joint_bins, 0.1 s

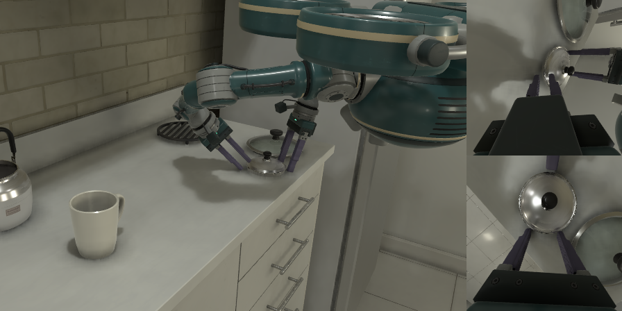R joints 74 -15 -93 70 -103 71 -6, 272 165 14, -1 26 -97, 100 4 0, 55. L joints 47 83 -73 85 135 -70 -16, 268 296 26, 2 -70 -72, 3 -72 70, 19. Torso joints 599. Camera -850 676 523, 88 -28 -38, -28 -96 6

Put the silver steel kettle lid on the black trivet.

128 128 128 128 128 128 128 175 128 128 128 129 128 128 129 60 128
